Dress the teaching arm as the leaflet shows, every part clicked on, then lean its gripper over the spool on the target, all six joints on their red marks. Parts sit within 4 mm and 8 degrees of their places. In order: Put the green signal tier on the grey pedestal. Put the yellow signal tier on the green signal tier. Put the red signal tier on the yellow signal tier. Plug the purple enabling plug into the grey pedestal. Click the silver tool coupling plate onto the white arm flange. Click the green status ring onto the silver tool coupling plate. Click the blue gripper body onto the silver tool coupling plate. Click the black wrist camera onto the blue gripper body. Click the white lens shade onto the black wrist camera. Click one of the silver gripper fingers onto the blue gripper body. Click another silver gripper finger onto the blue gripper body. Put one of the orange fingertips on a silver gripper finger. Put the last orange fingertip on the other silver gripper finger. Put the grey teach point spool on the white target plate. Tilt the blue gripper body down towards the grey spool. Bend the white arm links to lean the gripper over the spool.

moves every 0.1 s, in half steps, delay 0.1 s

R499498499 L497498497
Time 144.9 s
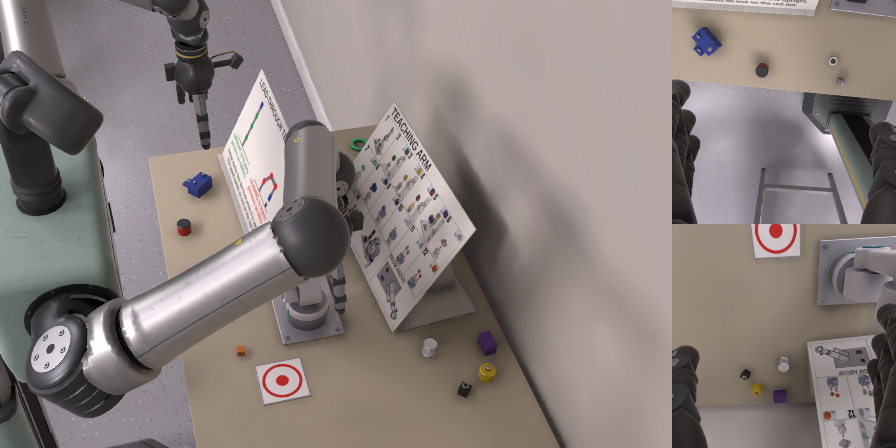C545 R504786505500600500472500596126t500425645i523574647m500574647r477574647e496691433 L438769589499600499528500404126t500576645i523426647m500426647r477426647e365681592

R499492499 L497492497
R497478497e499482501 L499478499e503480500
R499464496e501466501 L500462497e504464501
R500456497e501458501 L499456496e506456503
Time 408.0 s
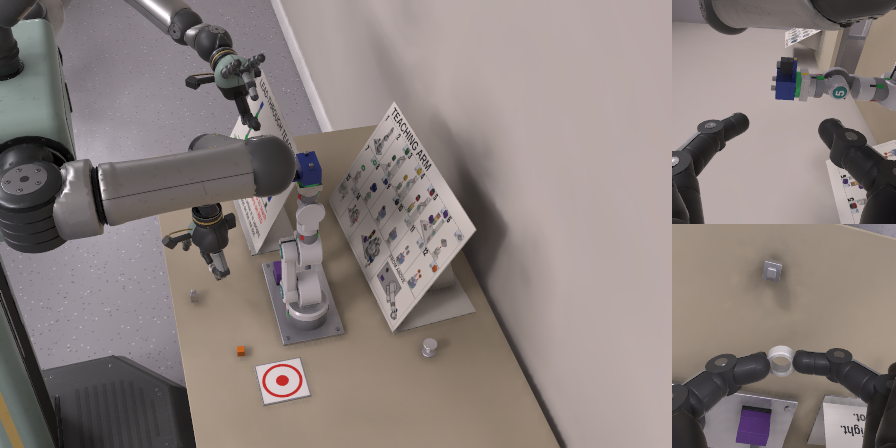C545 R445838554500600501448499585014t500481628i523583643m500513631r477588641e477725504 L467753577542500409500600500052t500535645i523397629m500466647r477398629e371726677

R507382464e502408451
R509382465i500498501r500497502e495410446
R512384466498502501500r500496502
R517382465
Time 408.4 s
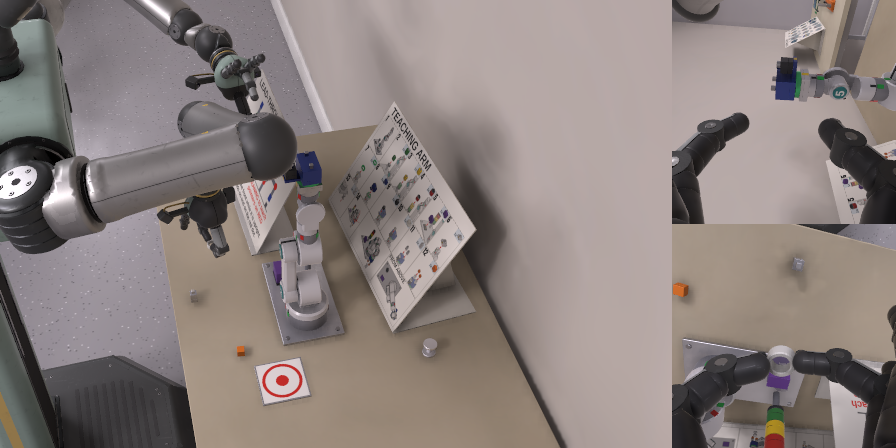C545 R446812547500600501448499586014t500481628i523580645m500513631r477583643e478705493 L467753577542500409500600500052t500535645i523397629m500466647r477398629e371726677

R520384468r500499500
R526386470m500486491r500499500
R533386474e468430434
R539386476498502499500r500497501e464434439
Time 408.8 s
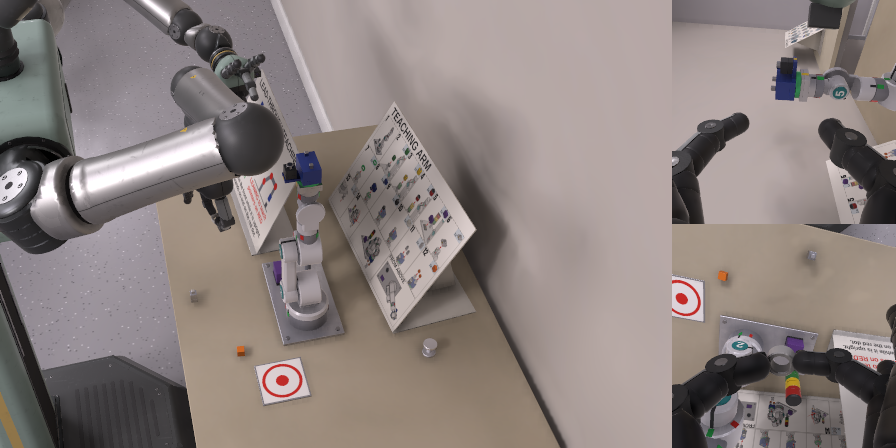C545 R452787540500600500449500586014t500481629i523579645m500513631r477580644e474689477 L467753577542500409500600500052t500535645i523397629m500466647r477398629e371726677

R544390480e453428448
R551390482e448428457
R557396486499500502500e444430472
R564400488499502502500e446438486
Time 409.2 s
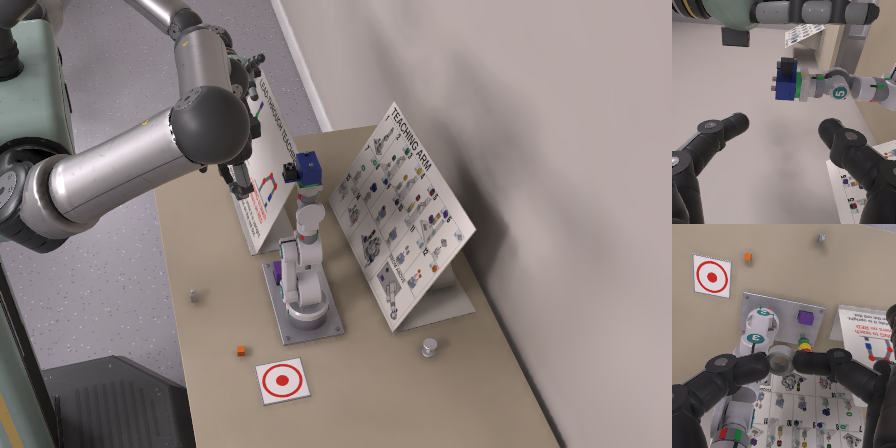C545 R462763536500600500449500586014t500481629i523579645m500513631r477578645e464673465 L467753577542500409501600500052t500535645i523397629m500466647r477398629e371726677

R571406492e446440506
R575414496e454448521
R571434499e472468531
R563462500
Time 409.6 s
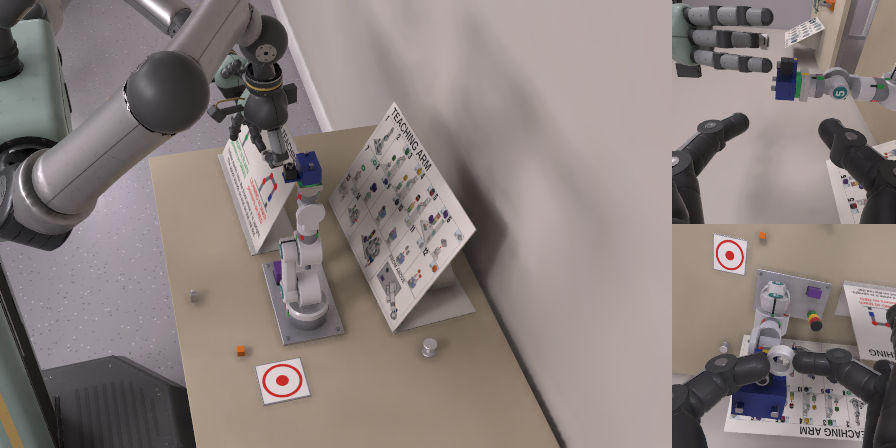C545 R478743535499600500450500587014t500481629i523579645m500513631r477578645e452660464 L467753577542500409501600500052t500535645i523397629m500466647r477398629e371725677

R540494500
R516514496
R501514496
hold
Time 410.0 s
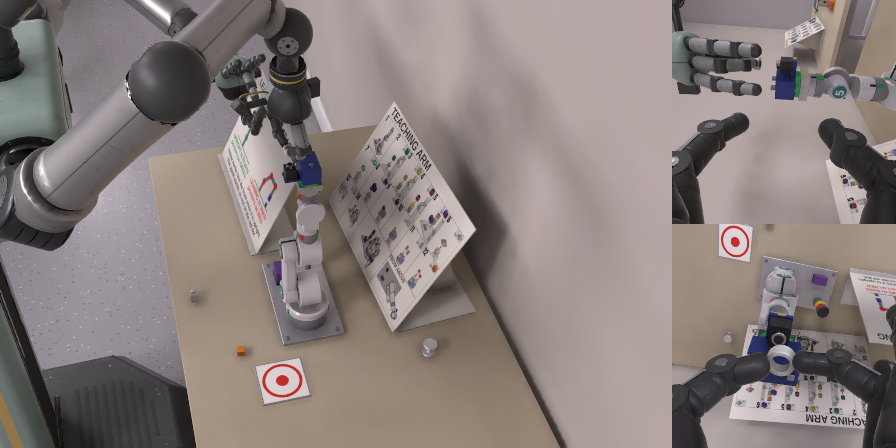C545 R486743535499600499450500587014t500481629i523579645m500513631r477578645e452659468 L467753577542500409500600500052t500535645i523397629m500466647r477398629e371726677

hold
R499500498
hold
hold
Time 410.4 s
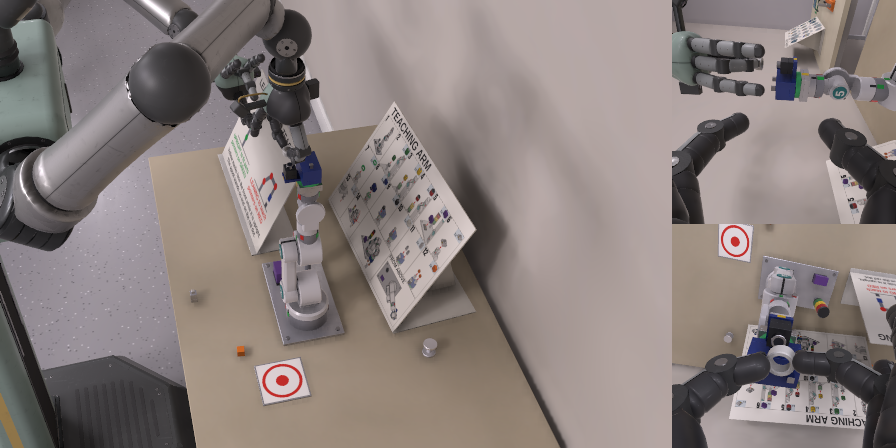C545 R486743535499600499450500587014t500481629i523579645m500513631r477578645e452659467 L467753577542500409500600500052t500535645i523397629m500466647r477398629e371726677

R499500496
hold
hold
hold
R501512496
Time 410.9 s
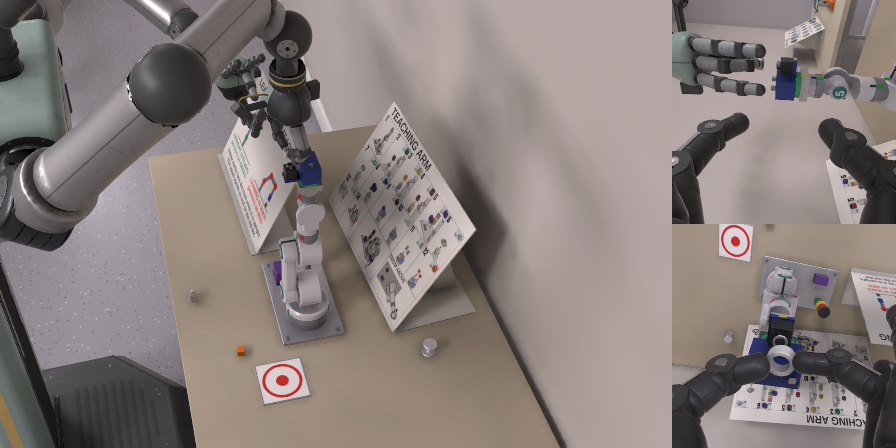C545 R486743535499600499450500587014t500481629i523579645m500513631r477578645e452660467 L467753577542500409500600500052t500535645i523397629m500466647r477398629e371726677

R501524496
R499526496
R499520498500500500500
R499514498
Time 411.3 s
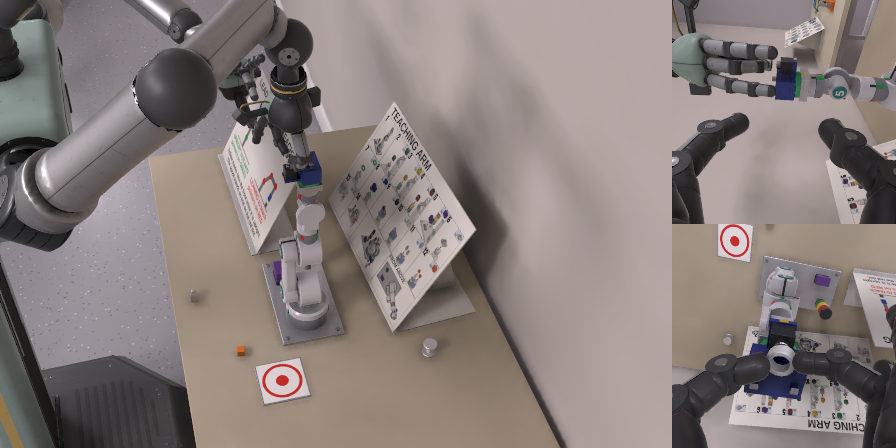C545 R486747535499600499450500587014t500481629i523579645m500513631r477578645e454662467 L467753577542500409500600500052t500535645i523397629m500466647r477398629e371726677

R497508497
R497504497
hold
hold
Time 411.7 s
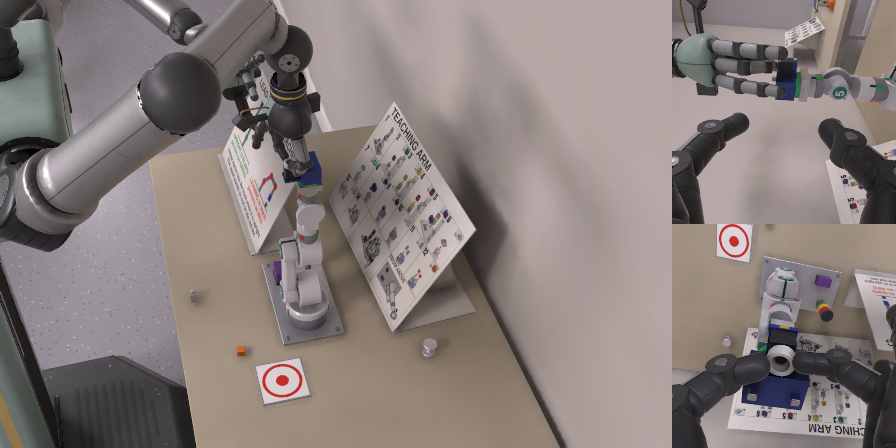C545 R486750535499600499450500587014t500481629i523579645m500513631r477578645e455663467 L467753577542500409500600500052t500535645i523397629m500466647r477398629e371726677

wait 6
R499500498t500506497m500489493
Rt500502499m500496498
R497500497t500499500m500501500
hold
R499500498t500499500m500501500
Rt500498500m500501500
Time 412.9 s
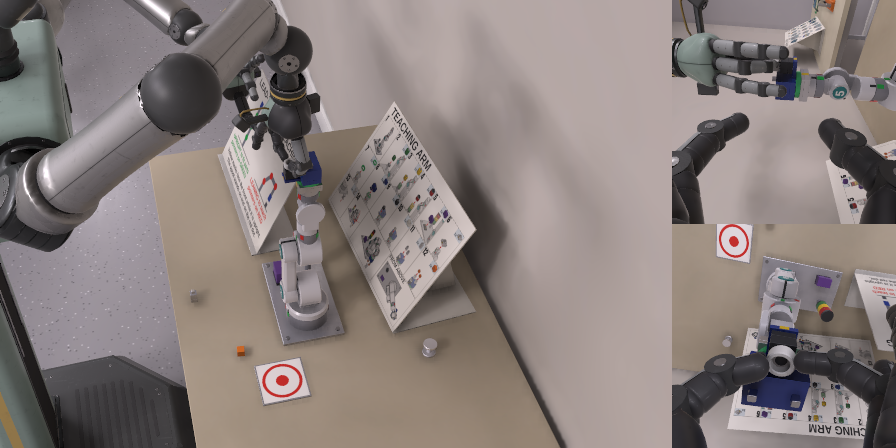C545 R486750535499600499450500587016t500481629i523579645m500514631r477578645e455663467 L467753577542500409500600500052t500535645i523397629m500466647r477398629e371726677

Rt500496500m500503500
Rt500492500i500508496m500509499r500508496
Ri500514492m500508500r500516491
Rt500497501i500514492m500505500r500517490
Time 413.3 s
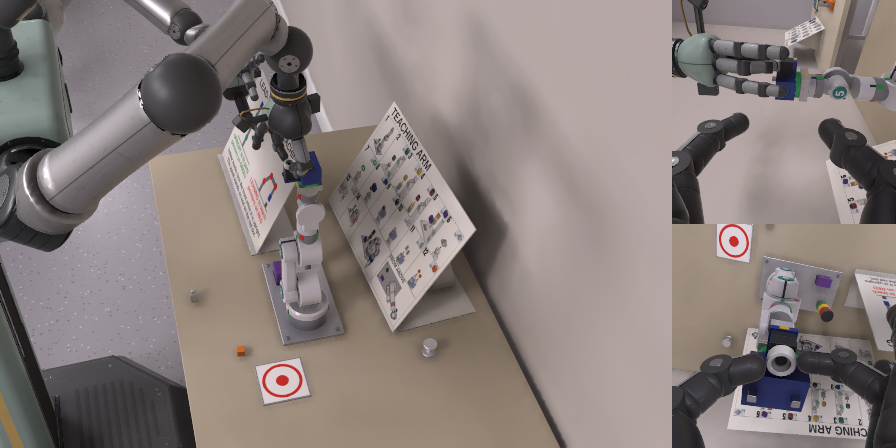C545 R486750535499600499450500587023t500477628i523581644m500518631r477579644e455663467 L467753577542500409500600500052t500535645i523397629m500466647r477398629e371726677

Rt500500501i500511492r500516490
Ri500508493r500510493
Rt500502500i500508494r500507494
Rt500501500i500507494
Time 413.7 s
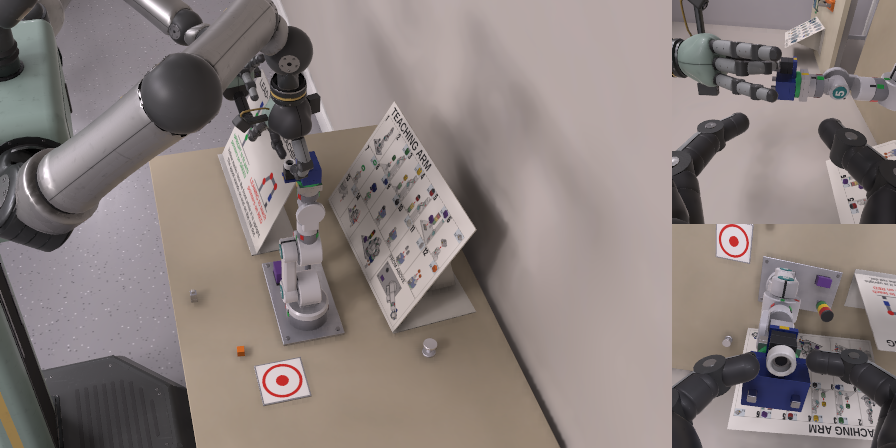C545 R486750535499600499450500587031t500474629i523595635m500523631r477599633e455663467 L467753577542500409500600500052t500535645i523397629m500466647r477398629e371726677

hold
hold
R497496497r500502498
R495478494500496500500
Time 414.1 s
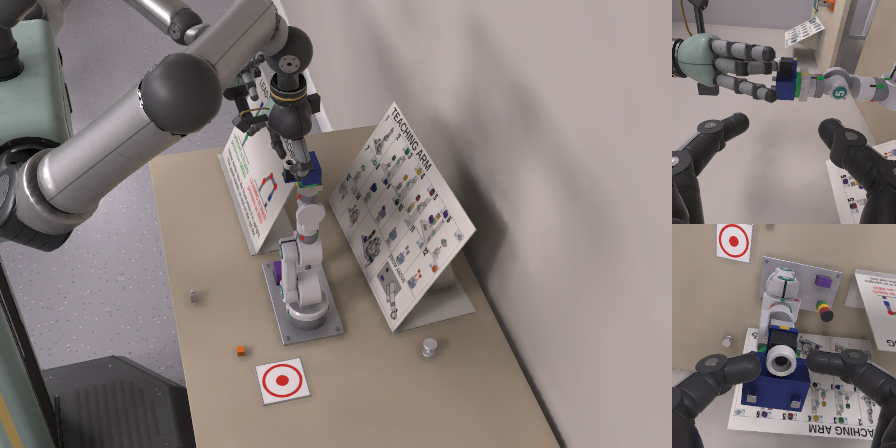C545 R486750535499600499450500587030t500475629i523602629m500523631r477598633e455663467 L467753577542500409500600500052t500535645i523397629m500466647r477398629e371726677

R493464489500488500500r500502498
R485488468500468500500e482486478 L497498497
R476524447500452500500 L498498493
R479544439502444501500 L511498470
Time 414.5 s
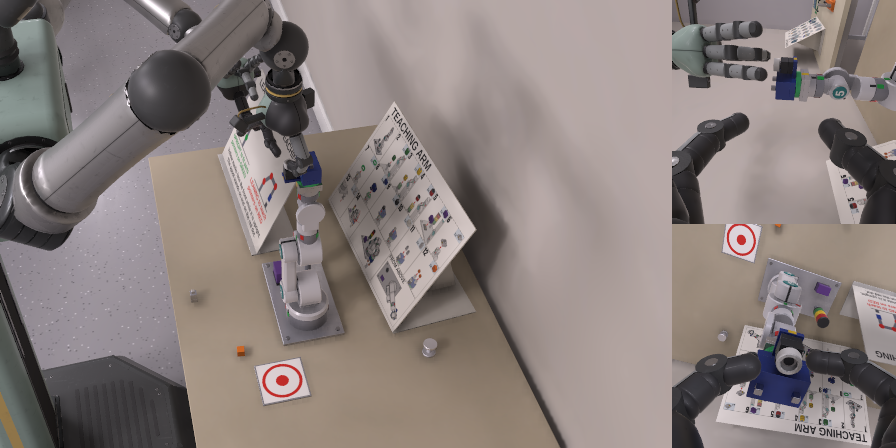C545 R484747531500600499436501577030t500475629i523602629m500523631r477596635e452660464 L467753577542500409501600500052t500535645i523397629m500466647r477398629e371726677

R486548443502444501500 L526498443
R493548448500444500500 L537498419
R494548452500444500500e513530458 L541498408e595504475
R494546450500444500500e514536454 L536498415500498500500e590504471
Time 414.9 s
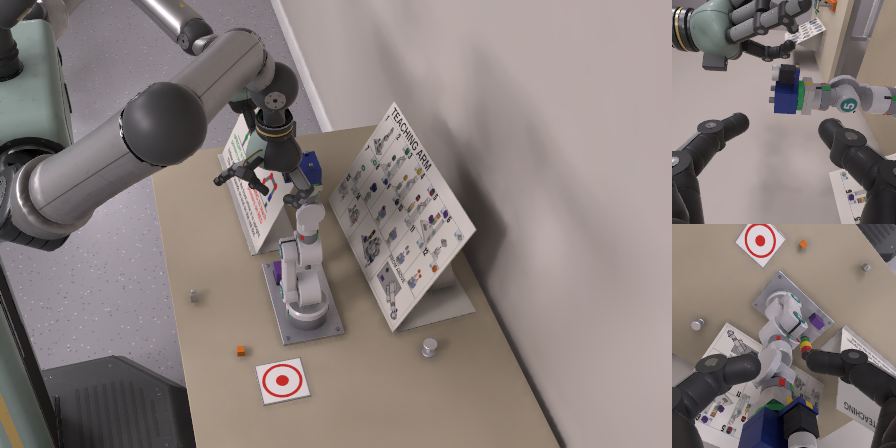C545 R481758519500600499410500543030t500475629i523602629m500523631r477596635e452663453 L473753564541500409500600500052t500535645i523397629m500466647r477398629e382727674

R495546446502444501500 L527498431e569506473
R494548444502444501500e511542449 L517496451e551506478
R494548444500446500500e511548449 L509498469e534502485
R495548448500452500500e505538457 L505500485
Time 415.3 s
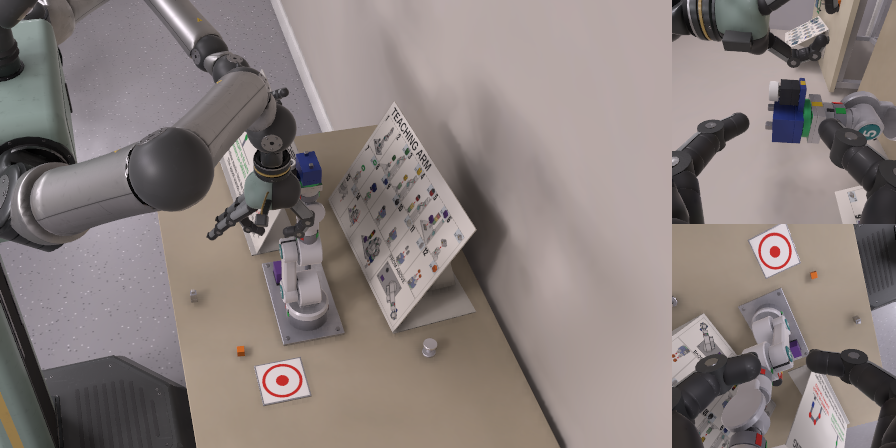C545 R481769507500600500400500502030t500475629i523602629m500523631r477596635e454672442 L479753551542500409500600500052t500536645i523397629m500466647r477398629e397727669

R495542455500462500500e500528465
R492532466501474498500e504534472
R492522479501484498500e507534477
R495512490500492500500e507520492
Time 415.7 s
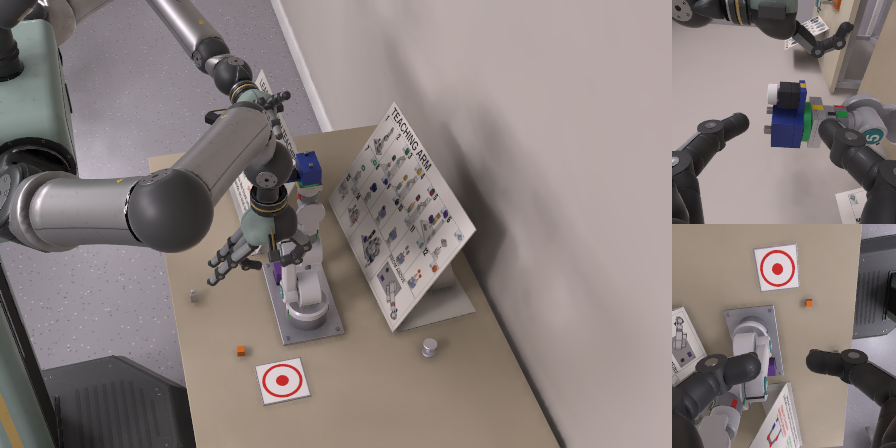C545 R480777498500600500403500477030t500475629i523602629m500523631r477596635e455680433 L479753550542500409500600500052t500536645i523397629m500466647r477398629e400727668

Re506508502
hold
hold
hold
